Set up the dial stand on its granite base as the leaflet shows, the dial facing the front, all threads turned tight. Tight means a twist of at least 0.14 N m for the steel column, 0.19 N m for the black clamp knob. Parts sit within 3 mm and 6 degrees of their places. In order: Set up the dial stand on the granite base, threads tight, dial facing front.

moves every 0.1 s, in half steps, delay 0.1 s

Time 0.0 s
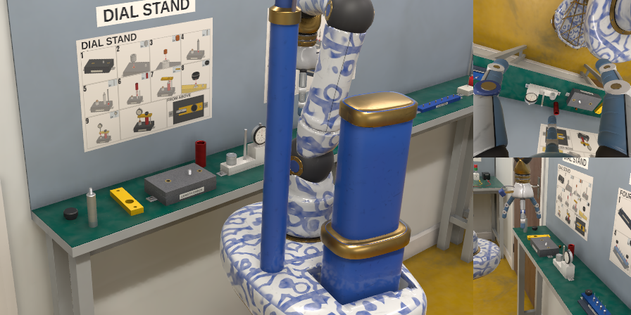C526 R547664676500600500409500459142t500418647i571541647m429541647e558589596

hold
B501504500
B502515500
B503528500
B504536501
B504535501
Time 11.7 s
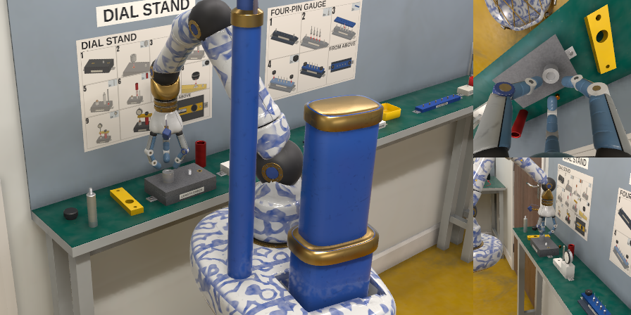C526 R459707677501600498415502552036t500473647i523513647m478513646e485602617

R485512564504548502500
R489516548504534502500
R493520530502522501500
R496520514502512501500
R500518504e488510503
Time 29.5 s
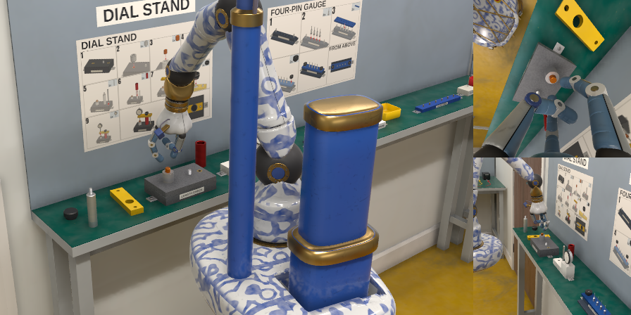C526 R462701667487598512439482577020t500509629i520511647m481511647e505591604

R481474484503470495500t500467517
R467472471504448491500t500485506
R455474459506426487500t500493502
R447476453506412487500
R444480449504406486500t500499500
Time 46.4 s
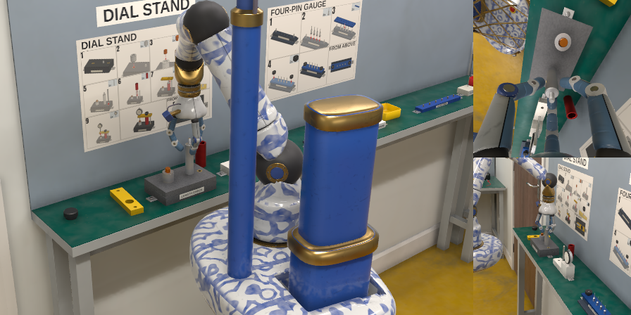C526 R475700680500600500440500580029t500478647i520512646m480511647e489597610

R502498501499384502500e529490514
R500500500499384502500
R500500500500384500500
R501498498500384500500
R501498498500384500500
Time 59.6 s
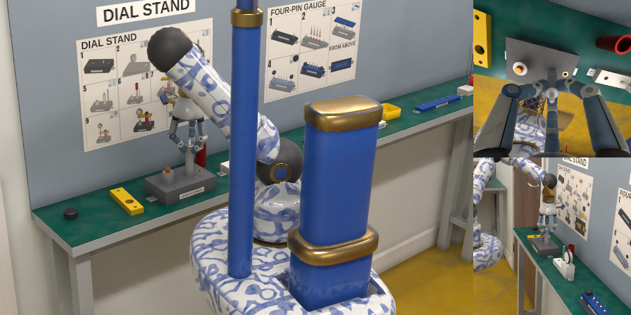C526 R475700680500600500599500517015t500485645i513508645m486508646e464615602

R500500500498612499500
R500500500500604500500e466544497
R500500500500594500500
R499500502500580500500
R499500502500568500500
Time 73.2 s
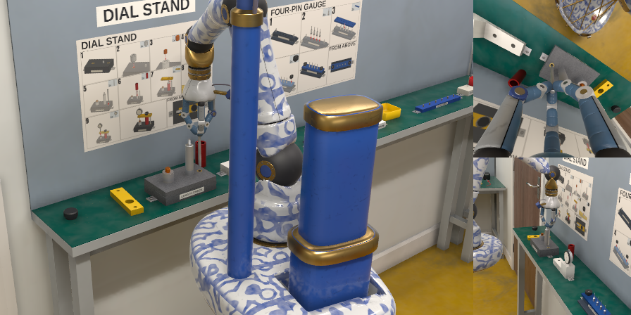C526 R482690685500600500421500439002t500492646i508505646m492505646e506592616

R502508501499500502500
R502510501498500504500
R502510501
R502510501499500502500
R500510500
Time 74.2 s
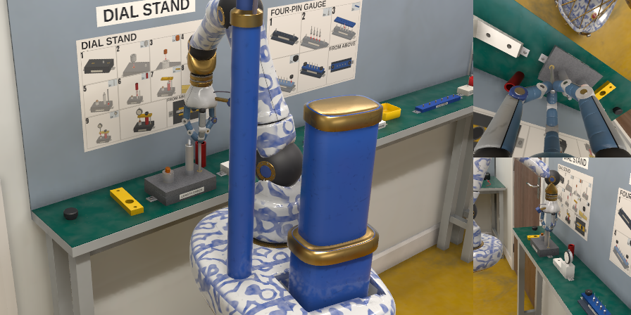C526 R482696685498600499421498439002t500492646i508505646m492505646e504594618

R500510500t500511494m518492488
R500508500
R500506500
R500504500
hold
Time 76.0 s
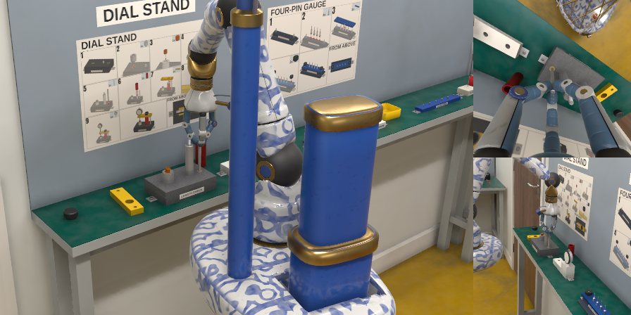C526 R482697685498600499423498437005t500490646i510505647m491505647e503594618

R500494500i501501499m499501499
R500484500t500497499i503502499m498502499
R500470500t500491500i508504500m492504500
R499462502502504501500t500486500i512507500m488507500
R499462515502526501500t500484500i513508500m486508500
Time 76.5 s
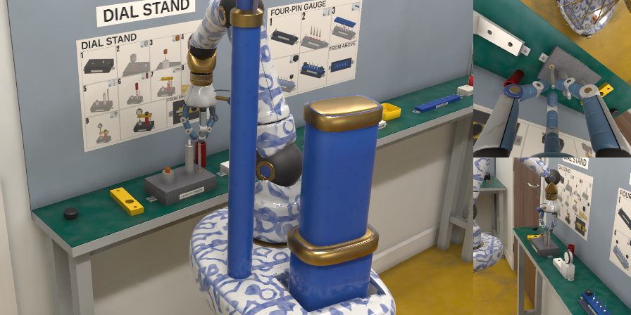C526 R482692686498600500423498436022t500481646i517509647m484509646e506593616

R501470531500552500500t500489500m490506500
R499492548499576502500
R501510558499592502500
R501522560501598503500e452530537
R501528560501598503500e450532536
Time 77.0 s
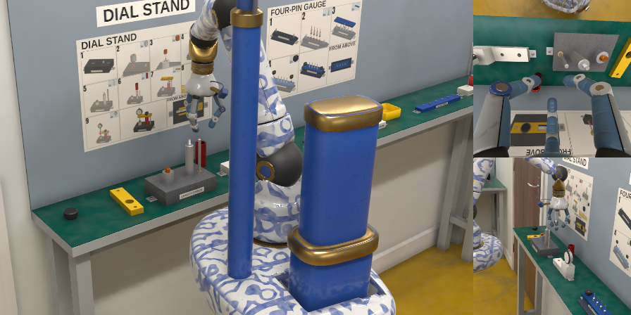C526 R482691700497600502401497511044t500470646i526515646m474515646e498597623

R500530557501594503500e453536538
R502532556501588503500e460536539
R500532547502576505500e467534533
R501530536502560505500
R501526525501542503500
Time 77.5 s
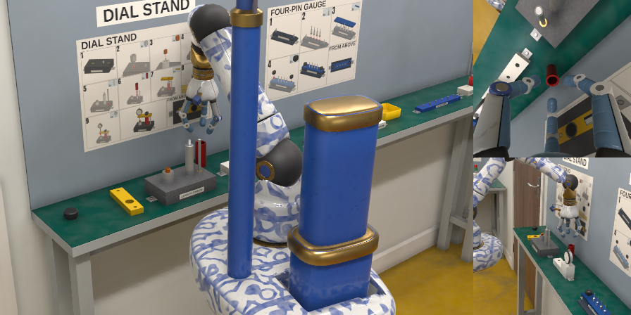C526 R482699712496600505429494570044t500470646i526515646m474515646e488607633

R501524516502528501500
R500522509502514501500
R499520502
R500516500
R500512500
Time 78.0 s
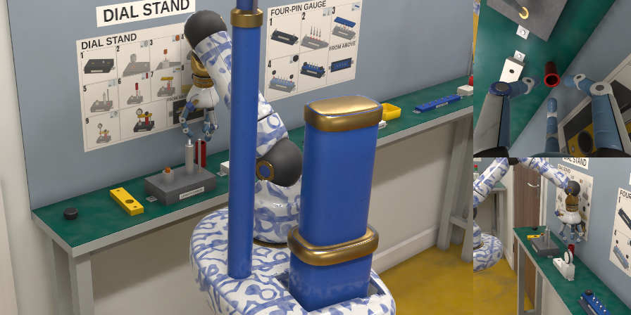C526 R482705714496600506439493579044t500470646i526515646m474515646e486610636

R500508500
R500506500
hold
hold
hold
R500506500
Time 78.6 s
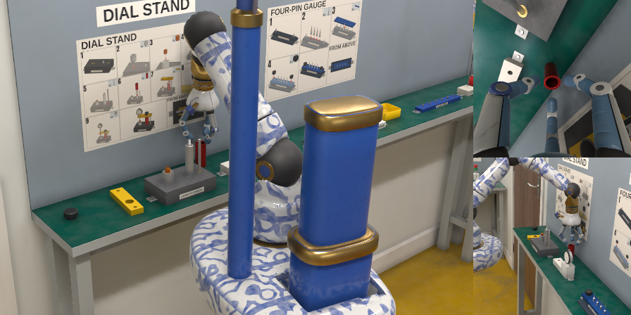C526 R482706714496600506439493579044t500470646i526515646m474515646e485610636

R500512500
R499518502
R499522502
R499520502
R500516500
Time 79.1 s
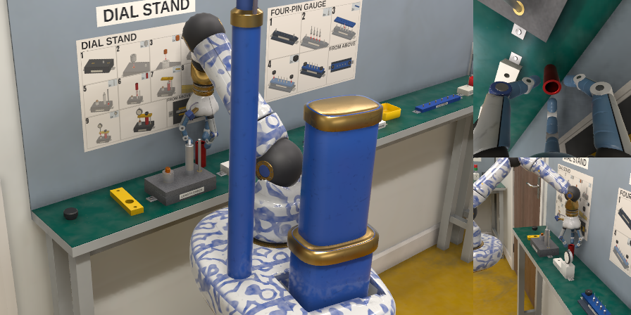C526 R482711714496600506439493579044t500470646i526515646m474515646e484612638

R501512498
R500510500
hold
R500502500
hold
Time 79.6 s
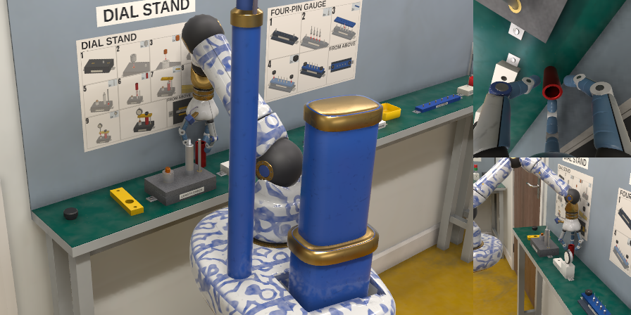C526 R482713714496600506439493579044t500470646i526515646m474515646e484613639

hold
Rt500502500i498499500m502499500
Rt500504500i496498500m504498500
Rt500504500
Rt500504500i496498500m504498500
Rt500504500i496497500m504498500
Rt500504500i496497500m504498500
Rt500504500i496497500m504498500
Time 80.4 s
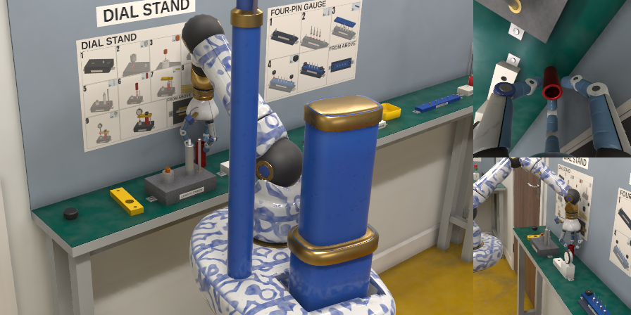C526 R482713714496600506439493579031t500476646i520512646m479512646e484613639

Rt500504500i499499500m504497500
Rt500502499i497498498m503498498
Rt500507497i490494495m509494495
Rt500509496i487493494m511493494
Ri489494495m510494495
R500498500
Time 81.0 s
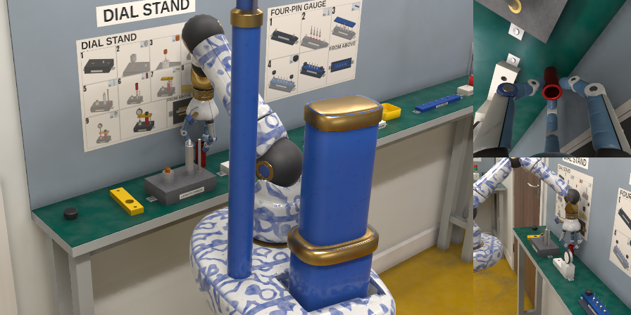C526 R482713714496600506439493579026t500478646i518510646m481510646e484613639

R500490500
R500482500
R501468498
R501454494500498500500
R497430479500492500500t500509496i489492495m512494495e513470464
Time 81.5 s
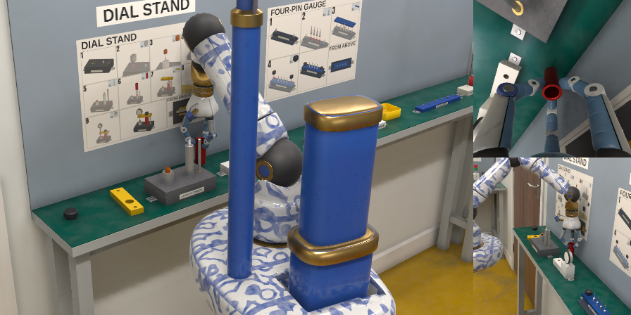C526 R482708714496600506438493579026t500479646i518511646m481510646e486610636

R493410463500484500500t500511495i487491493m514493493e519458449
R489402444500476500500t500512494i485491492m515492492
R489404430498470499500t500512495m515492493
R485412420498464499500
R483422415498462499500
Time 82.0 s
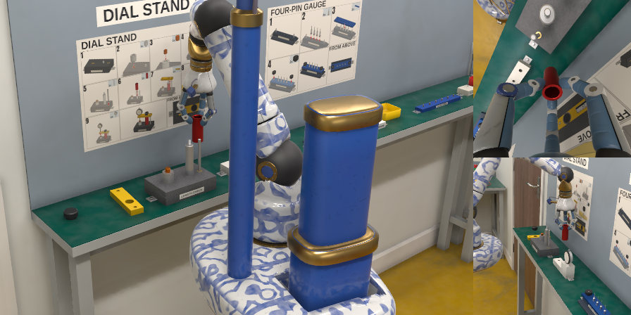C526 R480685701495600505424492565026t500479646i518510646m482511646e496596618

R485440420498464499500
R488456432498470499500
R490474447498476499500
R493488459498482499500
R495502473498488499500
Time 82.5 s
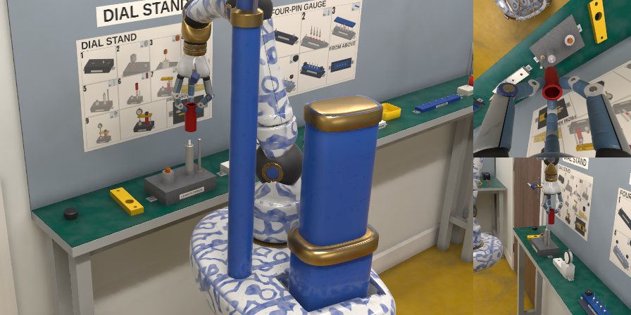C526 R476672683493600504409492541026t500479646i518510646m482511646e511590607

R497512488
R498514495
R500512500
R500508500
R500506500
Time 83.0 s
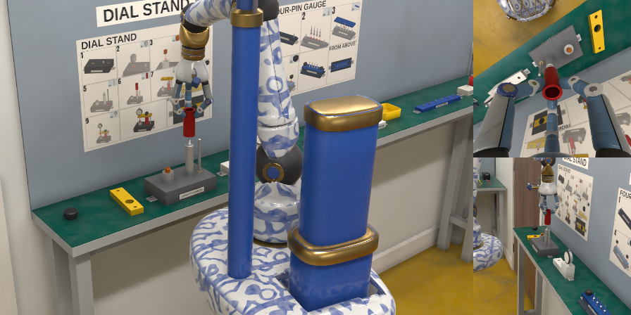C526 R475675680494600503408493538026t500479646i518510646m482511646e511590607

hold
hold
hold
R500508500498500499500
R500516500
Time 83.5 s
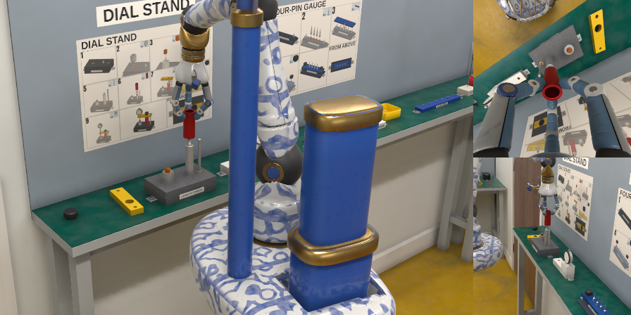C526 R475676680494600502408493538026t500479646i518510646m482511646e510590607

R500522500498500499500
R500524500498500499500
R500526500
R500528500
R500536500
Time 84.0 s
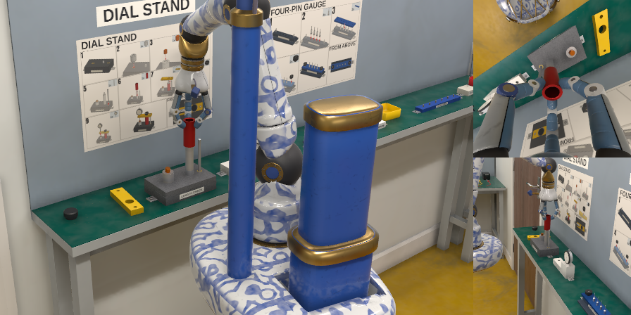C526 R475683680495600501408495538026t500479646i518510646m482511646e507591609

R500548500
R500556500e469512510
R501556498
R501548498i486490493
R502536501
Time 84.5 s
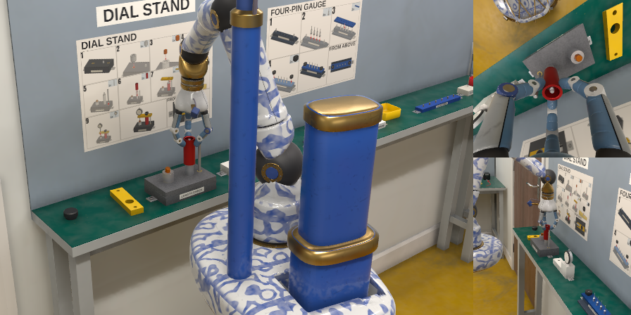C526 R475698680495600501408495538026t500479646i518510646m482511646e500594612

R500528500
R500520500
R502514501
R500510500
R500506500
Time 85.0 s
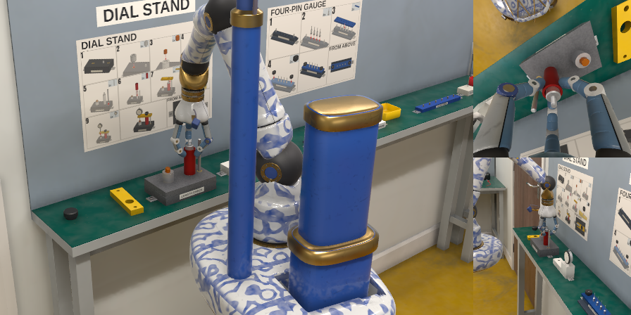C526 R475703680495600501408495538026t500479646i519510646m483511646e497595614

R500504500
hold
hold
R501502498500498500500t500509496i488493494m511494495
R501502498500496500500t500503499i496498499m504498499
R500500500500494500500t500499500i501500500m499500500
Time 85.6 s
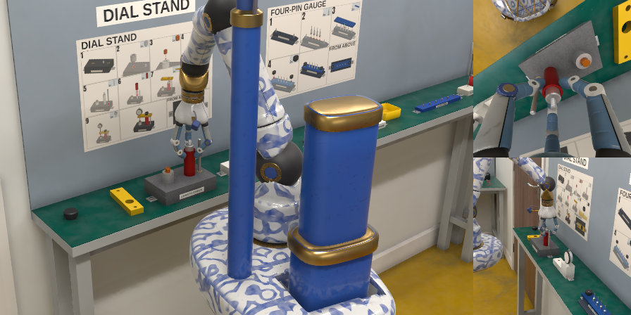C526 R475704680495600501407494537026t500479646i519510646m482511646e497595614

R500500500500494500500t500498500i501500500m499500500
R500494500t500498500i502500500m499501500
R500484500t500498500i502501500m499501500
R497468496500506500500t500495500i505503500m495503500
R492458494498516499500t500489500i510506500m490505500
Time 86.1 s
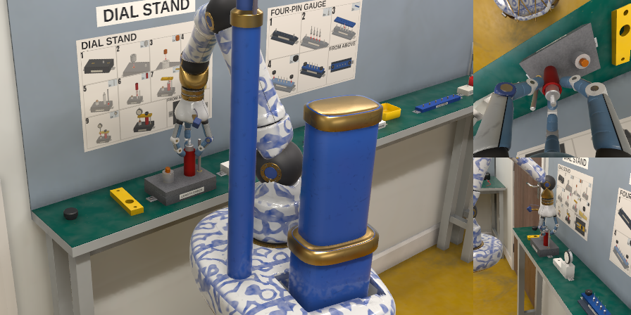C526 R475699679495600501407494537036t500473646i523512647m478513646e499594613

R473456483496544498500t500484500i513508500m486508500
R456462472496574498500t500487500i512508500m488507500e492496470
R444482465496592498500
R440502463495600497500m496502500
R440518463495604497500
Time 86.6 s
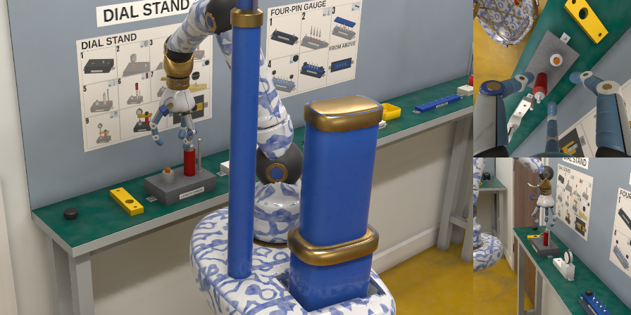C526 R462694671497600501458498591067t500458646i536521647m465521646e496594606

R441526461496604498500e446522470
R441534461496602498500e438528467
R443540462498602499500e435534465
R444546465498600499500e433540464
R444550465498596499500e433546464
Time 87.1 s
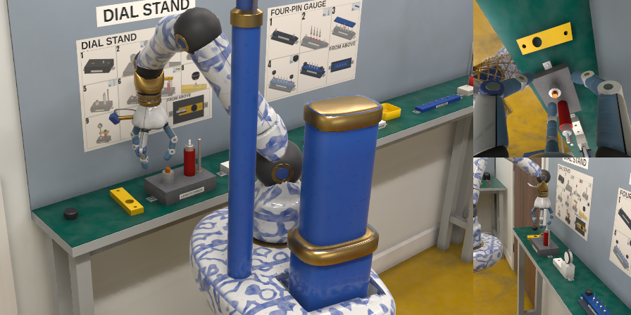C526 R447703662499600501542500591068t500458646i537521647m464521646e479602597

R453552469498584499500e441546470
R461548475500568500500e452540475
R473542483500548500500e466532484
R483538490499530502500e475526493
R494530495499516502500
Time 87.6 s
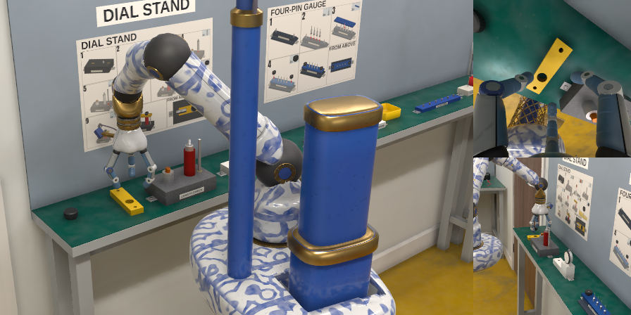C526 R438715656500600500584500554068t500458646i537521647m464521646e466613591

R499524497
R500518500
R500512500
R500508500
R500506500
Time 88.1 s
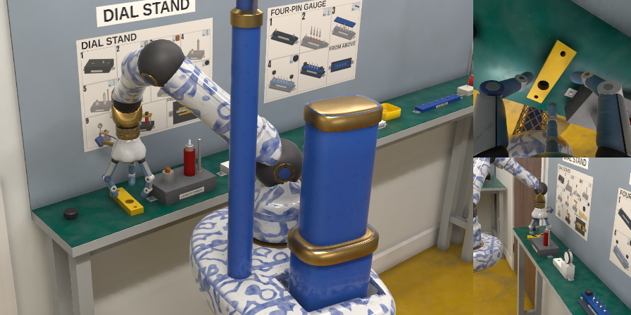C526 R437720656500600500585500552068t500458646i537521647m464521646e464615592

R502504501
hold
hold
hold
R500506500
R500514500
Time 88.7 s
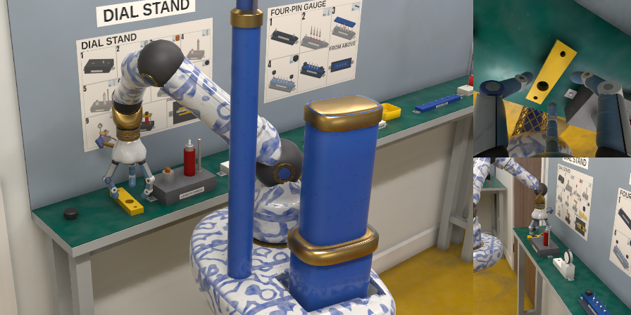C526 R437721656500600500585500552068t500458646i537521647m464521646e464615592

R500520500500498500500
R499522502
R501518503
R500512500
hold
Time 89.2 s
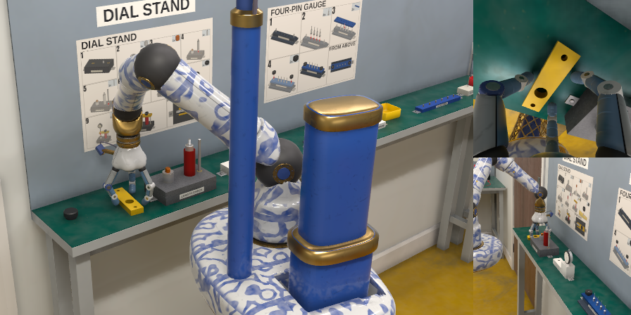C526 R437726656500600500585500553068t500458646i537521647m464521646e462617594

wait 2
Rt500505500i496497500m504498500
hold
Ri496497500m504498500
Rt500504500i495498500m504497500
Rt500504500i495498500m504497500
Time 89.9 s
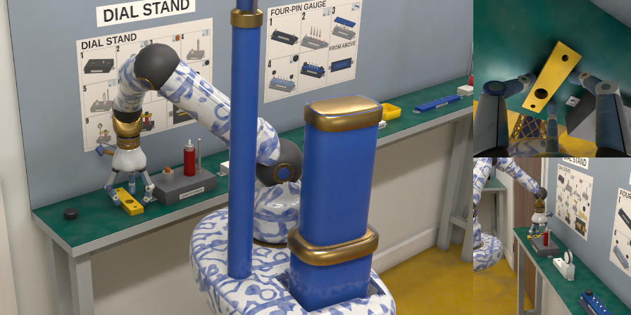C526 R437726656500600500585500553059t500463646i533518647m468519646e462617593

R502500501t500499500i495498500m504497500
Rt500499500i496497500m504498500
Ri496497500m504498500
R500500500i496497500m504498500
Ri496498500m504498500
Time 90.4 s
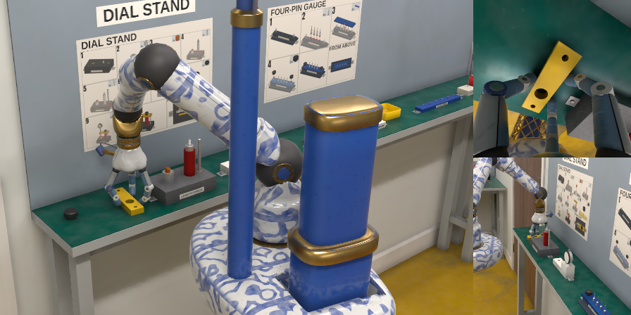C526 R438726656500600500585500553049t500463647i526515647m474515646e462617594

Ri496498500m504498500
Ri495497500m504498500
Rm504498500
Ri495497500m504497500
Ri495496499m499500500
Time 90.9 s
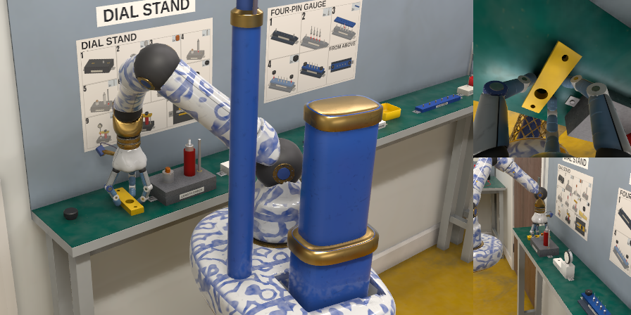C526 R438726656500600500585500553042t500463647i521513647m479513647e462617594

Ri495496499
Ri495496499
Ri495496500
Ri495496499
Ri494495499
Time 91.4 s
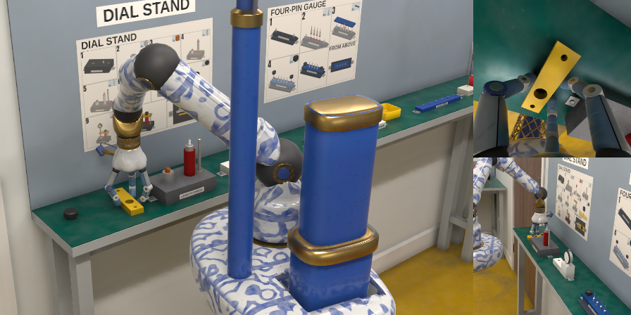C526 R438726656500600500585500553040t500462647i516511648m477513647e462617594

Ri494494499
Rt500504499i494494497m505497498
Rt500514496i485489490m515491493
Rt500522493i477484483m524486487
R500494500t500524491i478483482m521487487
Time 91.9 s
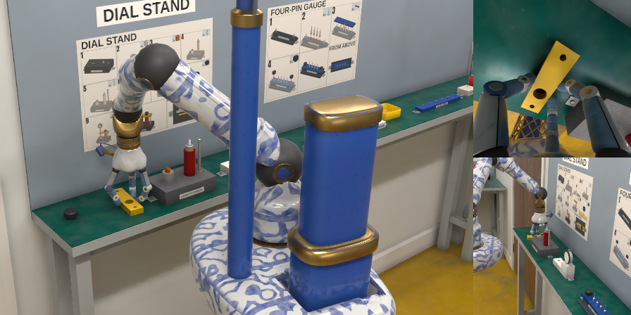C526 R437726656500600500585500553026t500463646i506509644m488509642e462618594

R500486500t500526491i486483488m512488492
R502474501t500527490i490483490m508489494
R504460502500496500500t500524492i491482491m507488495
R510436507500484500500i492481490m507487494
R521410516500468500500
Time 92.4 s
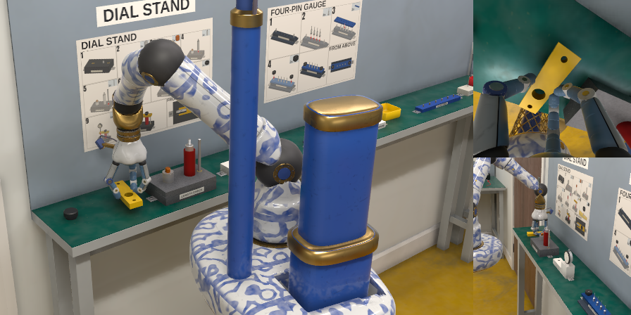C526 R438717657500600500582500557023t500463646i503509643m491509642e466613593

R536400528500448500500i493480490m506486494e557448509
R547404536500430500500e563448521
R556414542500416500500t500525491i494479490m505486494e569450532
R562426547500408500500
R565438550500404500500i495479491m504486495
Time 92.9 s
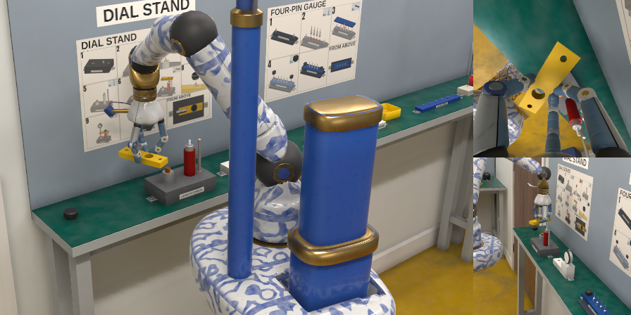C526 R451693666499600500529500596023t500462646i504508643m491508642e484599599

R566450549501402498500
R562462547501408498500t500526491i496478491m502486495
R554472541500418500500
R542484533500434500500i497478491m501486495
R533494524500452500500
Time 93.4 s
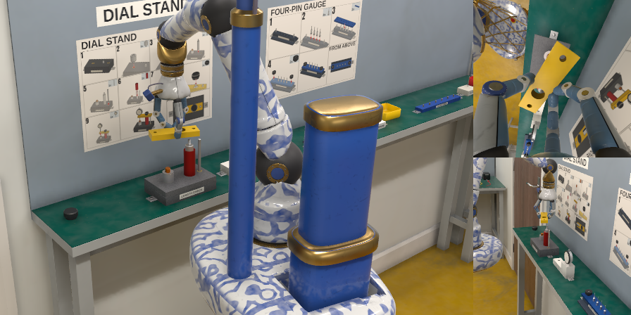C526 R466684678499600500453500588023t500462646i504508643m491507642e497594607

R522504515500468500500
R512512508500482500500t500527490i498479492m500485495e491504505
R506516505501492498500
R502514501
R500510500
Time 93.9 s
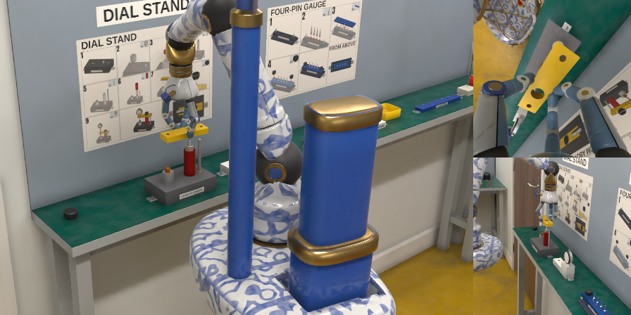C526 R470687680500600500439500579023t500461646i504507643m491507642e496594609

R500506500
R500504500
Ri498480493m500485496
hold
hold
